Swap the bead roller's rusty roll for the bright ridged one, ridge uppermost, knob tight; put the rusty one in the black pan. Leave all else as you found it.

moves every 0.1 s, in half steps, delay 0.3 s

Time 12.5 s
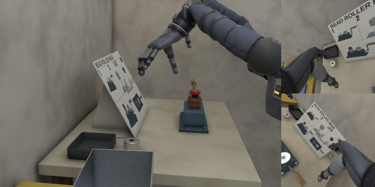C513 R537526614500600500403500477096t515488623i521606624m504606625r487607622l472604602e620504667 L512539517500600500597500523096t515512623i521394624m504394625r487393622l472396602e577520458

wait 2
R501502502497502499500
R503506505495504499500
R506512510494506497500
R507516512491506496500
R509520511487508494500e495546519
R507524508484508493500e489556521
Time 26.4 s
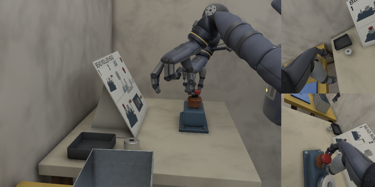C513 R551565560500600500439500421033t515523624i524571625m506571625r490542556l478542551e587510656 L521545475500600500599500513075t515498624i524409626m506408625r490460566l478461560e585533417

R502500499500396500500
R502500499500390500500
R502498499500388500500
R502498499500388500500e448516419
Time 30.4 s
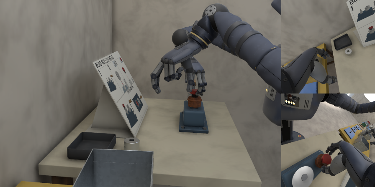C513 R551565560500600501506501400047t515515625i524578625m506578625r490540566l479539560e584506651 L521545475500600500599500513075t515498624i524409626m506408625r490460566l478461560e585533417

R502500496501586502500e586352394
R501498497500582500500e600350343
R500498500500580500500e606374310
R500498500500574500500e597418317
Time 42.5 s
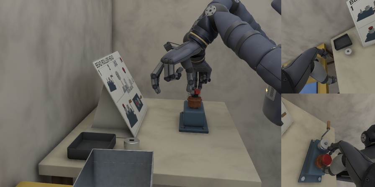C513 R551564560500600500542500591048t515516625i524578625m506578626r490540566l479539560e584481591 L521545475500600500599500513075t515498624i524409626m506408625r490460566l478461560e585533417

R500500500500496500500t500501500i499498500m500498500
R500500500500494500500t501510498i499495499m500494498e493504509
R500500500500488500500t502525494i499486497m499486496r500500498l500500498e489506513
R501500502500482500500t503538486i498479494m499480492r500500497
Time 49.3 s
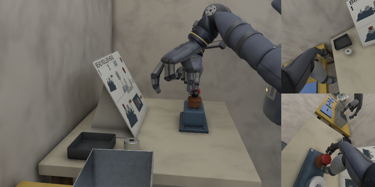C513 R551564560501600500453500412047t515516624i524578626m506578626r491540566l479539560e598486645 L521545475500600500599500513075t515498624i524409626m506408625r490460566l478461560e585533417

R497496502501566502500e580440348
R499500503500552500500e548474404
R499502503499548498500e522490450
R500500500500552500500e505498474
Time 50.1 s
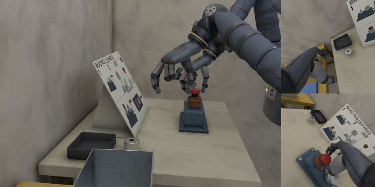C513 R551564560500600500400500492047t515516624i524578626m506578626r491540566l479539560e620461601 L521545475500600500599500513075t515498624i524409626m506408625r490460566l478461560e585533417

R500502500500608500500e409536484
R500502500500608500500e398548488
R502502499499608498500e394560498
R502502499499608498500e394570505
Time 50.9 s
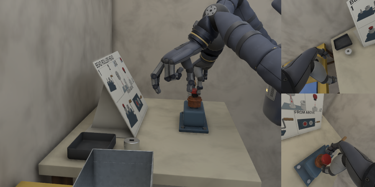C513 R551564559499600500504500600047t515516624i524578626m506578626r491540566l479539560e584480598 L521545475500600500599500513075t515498624i524409626m506408625r490460566l478461560e585533417

R503498498500526500500
R502498499498508501500e510492489
hold
hold
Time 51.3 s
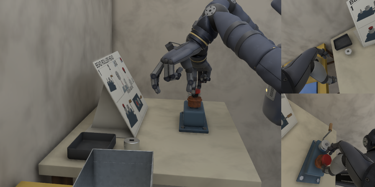C513 R551563559500600500537500593047t515516624i524578626m506578626r491540566l479539560e582482593 L521545475500600500599500513075t515498624i524409626m506408625r490460566l478461560e585533417

R500500500t500503500i500496500m500496500
R500500500500498500500t500512500i500488500m500488500
R500500500500496500500t500510499i500495500m500495499l500500499e492506507
R500500500500494500500t500499500i500497500m500497500l500501500e490508511
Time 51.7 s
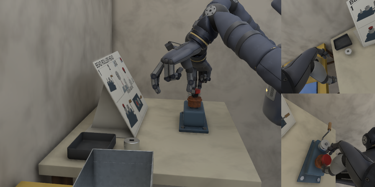C513 R551564560500600500537500593044t515517625i524576626m506576626r491540566l479539560e583481593 L521545475500600500599500513075t515498624i524409626m506408625r490460566l478461560e585533417

R500500500500488500500t500511497i499493498m500493497l500500499e491506512
R500500500500480500500t502526493i498485496m499485495r499500498l500501498e492506514
R500500500500462500500t503540485i498479494m499480492r500500497l501500497e482516529
R500500500500442500500t503540484m499480492
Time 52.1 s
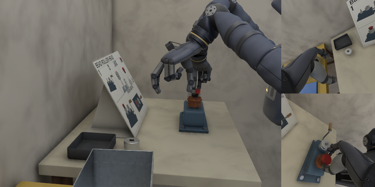C513 R551564560500600500532500595037t516520624i524572626m506572626r491540565l479539559e581483595 L521545475500600500599500513075t515498624i524409626m506408625r490460566l478461560e585533417

R500500500500418500500i498479493m500480492r500500497l501501498
R501500502500400500500r500500497l501500498
R501500502500392500500l500500498
R499500503500390500500t503538486i497480494m500481493r500500497l500500498
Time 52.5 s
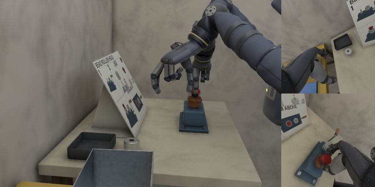C513 R551564560500600500481500598033t516522624i524570625m506571625r490540562l479540556e580484601 L521545475500600500599500513075t515498624i524409626m506408625r490460566l478461560e585533417

R499500503500390500500t503536487i497481495m499482493l500500498
R501500502500390500500t502535488i497482495m499483494r500501497l500501498
R500500500500390500500t502533489i498483495m499484494l500501498
R499500503500392500500t501531489
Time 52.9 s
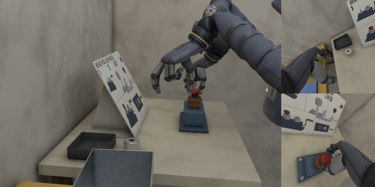C513 R551564560500600500415500553033t516522624i524570625m506571625r490540559l479540553e583484617 L521545475500600501599500513075t515498624i524409626m506408625r490460566l478461560e585533417

R499500503500394500500t501531490i498483495r499501499l500501499e517558615
R499500503500396500500t501530491i498484496m500485495l500501499
R499500503500402500500r499501499e519564587
R499500503499410498500
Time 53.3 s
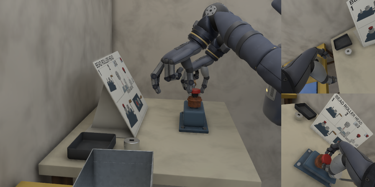C513 R551564560500600500401500486034t516522624i524570625m505571625r490541557l478541552e585493641 L521545475500600500599500513075t515498624i524409626m506408625r490460566l478461560e585533417

R498500501499414498500
R498500501499416498500t500530490i498483495r500501499e485582537
R498502501499416498500e467606522
R498502501499412498500
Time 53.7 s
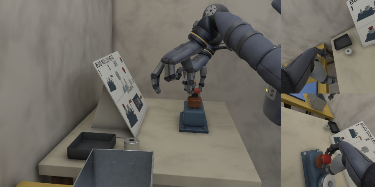C513 R551564560500600501433501426034t516522624i524571626m505571625r490542556l478542551e588507655 L521545475500600500599500513075t515498624i524409626m506408625r490460566l478461560e585533417

R499502503499408498500
R498502501501402497500t500532489i498483495m500484494r500501500
R498502501501396497500
R498502501501390497500
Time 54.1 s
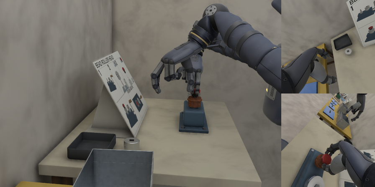C513 R551564560499600500491500400034t516522624i524571625m505571626r490543556l478542551e581525657 L521545475500600500599500513075t515498624i524409626m506408625r490460566l478461560e585533417

R498502501501388497500e444522417
R498502501502388499500
R500502500502388499500
R499502498502388499500e464482407
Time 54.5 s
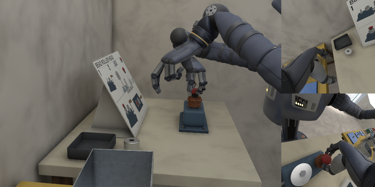C513 R551564560499600500572500430034t515522624i524571625m506571626r490543556l478542551e569533643 L521545475500600500599500513075t515498624i524409626m506408625r490460566l478461560e585533417

R499502498502388499500e479438413
R499502498503390501500e493414421
R499502498504390500500e508396423
R500502500504388500500e522388427
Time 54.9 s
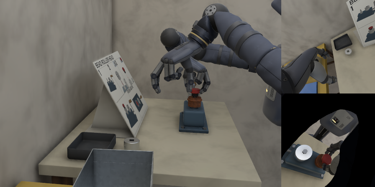C513 R551564560499600499600501495034t515522624i524570625m506571625r490543556l478542551e561528625 L521544475500600500599500513075t515498624i524409626m506408625r490460566l478461560e585533417

R500502500503388501500t502532489i497482495m500483494e530402436
R500502500502398499500e525434455
R500502500502416499500e517462474
R500502500503440501500
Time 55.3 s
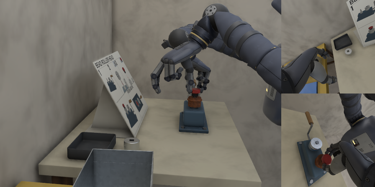C513 R551564560499600499572501570034t514522624i524570625m506571625r490543556l478542551e565507611 L521545475500600500599500513075t515498624i524409626m506408625r490460566l478461560e585533417

R502502499503470501500t503533489
hold
R501502502500500500500
hold
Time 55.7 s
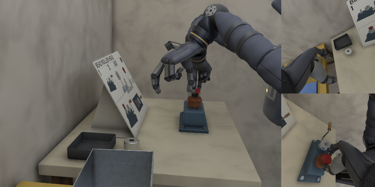C513 R551564560500600500534500594034t515522624i524570625m506571625r490543556l478542551e567502608 L521545475500600500599500513075t515498624i524409626m506408625r490460566l478461560e585533417

hold
R500502500500504500500t501519495i499490498m500490497
R500502500500506500500t500502500i500499500m500499500
R500502500500506500500t500499500i500501500m500501500
R500502500502510499500t500498500i500503500m500503500
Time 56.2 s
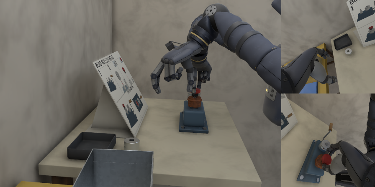C513 R551564560500600500534500594034t515522624i524570625m506571625r490543556l478542551e567503608 L521545475500600500599500513075t515498624i524409626m506408625r490460566l478461560e585533417

R500502500502522499500t500497500i500504500m500504500e501496497
R500502500500536500500t501494500i500507500m500506500r500499502l500499501
R500500500500558500500t501495500i500504500m500504500r500497503l501498503
R501500502500576500500t500498500r500496505l501498506e500504512
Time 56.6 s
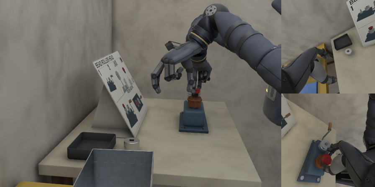C513 R551564560500600500542500591040t515519624i524573625m506574626r490543556l478542551e567503607 L521545475500600500599500513075t515498624i524409626m506408625r490460566l478461560e585533417

R501500502500584500500r500499506l501498505
R500498500500586500500t500501500r500500505l500500502e504498530
R500500500500586500500t500501500r500500502l500500502
R501498502498586501500r500500502l500500502e501518557
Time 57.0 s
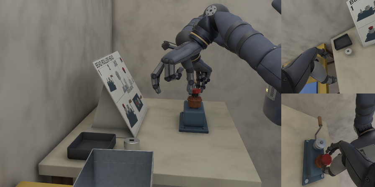C513 R551564560500600500581500558048t515515624i524578626m506578626r490540561l479539556e567503610 L521545475500600500599500513075t515498624i524409626m506408625r490460566l478461560e585533417

R501500502498586501500r500500502e500534570
R499500503499584498500l500500502e503534572
R500500500499566498500r500500502e505530560
R502498499500546500500r500500501e505526544
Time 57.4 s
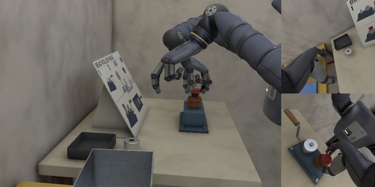C513 R551564560499600500600501506047t515515624i524578626m506578626r490540564l478539558e567507621 L521545475500600500599500513075t515498624i524409626m506408625r490460566l478461560e585533417

R502498499500524500500
Rl501500500
hold
hold
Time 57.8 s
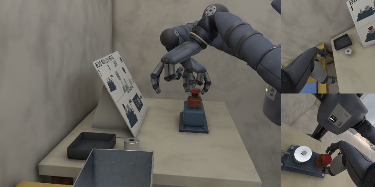C513 R551564560500600500593500463047t515515624i524578626m506578626r490540566l478539559e568512631 L521545475500600500599500513075t515498624i524409626m506408625r490460566l478461560e585533417

R501500502500498500500t500505500i500495500m500494500
R499500503500496500500
R498500501500496500500t500505500i500495500
R499500498500494500500t500504500i500495500
R500500500501488502500t500504500i500499500m500499500
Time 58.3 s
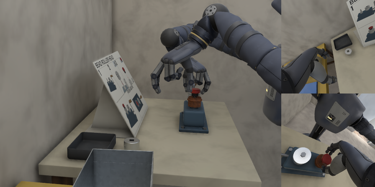C513 R551564560500600500593500463040t515519624i524574626m506574626r490540566l479539559e568512631 L521545475500600500599500513075t515498624i524409626m506408625r490460566l478461560e585533417

R500500500500480500500t500506499i499496499m500495499
R500500500500462500500t501521494i498489497m500488496r500500498l500500498
R500502500500444500500t502533488i498482495m500482493r500500497e485504458
R500500500500430500500t502531490m500484494l501500497
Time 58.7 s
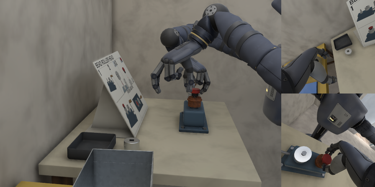C513 R551564560500600500596500471037t516521625i524573626m506573626r490540566l479539559e567512629 L521545475500600500599500513075t515498624i524409626m506408625r490460566l478461560e585533417

R500500500500422500500m500484494r500500497e486500448
R500500500501420502500t501529491i498484496m500484495r500500497l501501498
R500500500501418502500t501526492i498486497m500486495l500500498e498482453
R500500500500418500500t501524493i498487497m500487496r500500497l500500498e512456453
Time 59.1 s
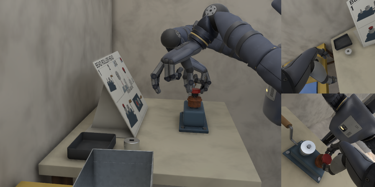C513 R551564560500600499598500520034t516523624i524571625m506572625r490540563l479539557e564513619 L521545475500600500599500513075t515498624i524409626m506408625r490460566l478461560e585533417

R502498499502422499500t501521494i498489497m500488496l500500498e519446461
R503496501502438499500t501519495i499489498m500489497r500501497l500501498e517458474
R500494500500456500500t501518496i499490498m500490497l500501498e514470485
R500494500500478500500i499491498r500501498l500501498
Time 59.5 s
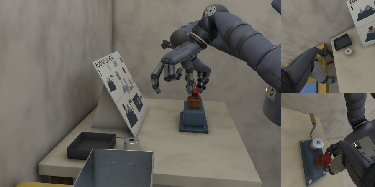C513 R551563560500600500566500575034t515522624i524571625m506572625r490540559l479540554e565506610 L521545475500600500599500513075t515498624i524409626m506408625r490460566l478461560e585533417

R500496500
R500500500500500500500t501518496r499501499l500501499
hold
R501496502 Lt500499500
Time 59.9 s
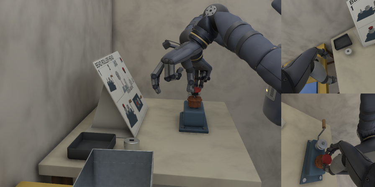C513 R551563560500600500554500584035t515521624i524571625m506571625r491541557l478541552e567503608 L521545475500600500599500513075t515498624i524409626m506408625r490460566l478461560e585533417

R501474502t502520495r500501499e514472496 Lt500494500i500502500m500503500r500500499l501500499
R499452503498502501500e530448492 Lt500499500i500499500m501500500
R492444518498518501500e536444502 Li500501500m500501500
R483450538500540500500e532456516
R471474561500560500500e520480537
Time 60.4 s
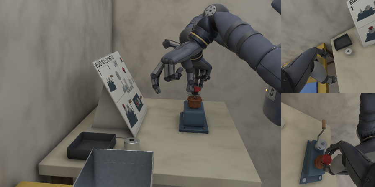C513 R551558560500600500555500584035t515521624i524571625m506571625r490542556l478542551e570497607 L521545475500600500599500513070t515495624i524410626m506410625r490460566l479461559e585533417

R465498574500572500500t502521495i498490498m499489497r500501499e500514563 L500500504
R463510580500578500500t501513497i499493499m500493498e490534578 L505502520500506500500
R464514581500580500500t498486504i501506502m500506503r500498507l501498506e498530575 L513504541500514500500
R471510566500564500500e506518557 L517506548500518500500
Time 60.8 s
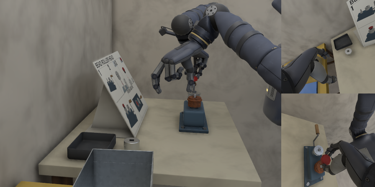C513 R547551569500600500579500561013t516536621i523564624m506564623r490542556l478542551e574493615 L521545475500600500599500513072t515497624i524410625m506409625r490460566l479461559e585533417

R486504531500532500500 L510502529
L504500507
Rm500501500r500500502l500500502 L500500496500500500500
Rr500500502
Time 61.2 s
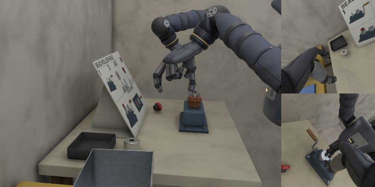C513 R540553585500600500599500515024t515528624i524567625m506567625r490540562l479540556e574497627 L524546483500600500600500503072t515497624i524410625m506409625r490460566l479461559e582533419

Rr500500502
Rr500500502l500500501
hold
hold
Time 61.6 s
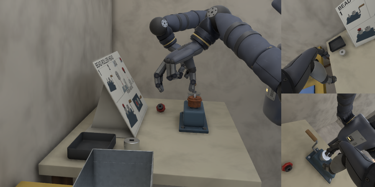C513 R540554584500600500599500515029t515524624i524568625m506569626r490540565l479540559e574497626 L524545483500600500600500503072t515497624i524410625m506409625r490460566l479461559e582533419

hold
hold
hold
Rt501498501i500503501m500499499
